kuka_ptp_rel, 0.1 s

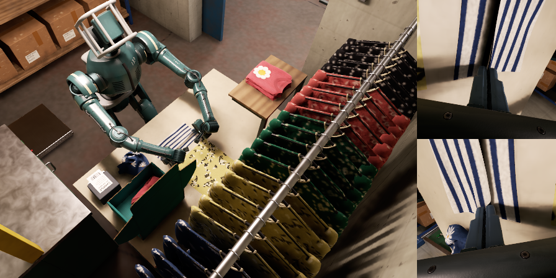R joints 77 8 -93 41 106 -109 -56, 479 -113 23, -61 -1 -79, 79 0 -61, 2. L joints 75 10 -87 41 100 -111 -56, 482 129 23, -61 0 -79, -79 -1 61, 2. Torso joints 353. Base. Camera 1176 -590 1501, -34 42 -84, 75 66 3

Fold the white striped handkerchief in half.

R: PTP_REL {A1 0.01, A2 0.68, A3 0.35, A4 1.40, A5 0.33, A6 -0.05, A7 0.75}
R: GRIP(12.6)
L: PTP_REL {A1 -0.05, A2 0.74, A3 0.29, A4 1.62, A5 0.30, A6 -0.19, A7 1.02}
L: GRIP(13.2)
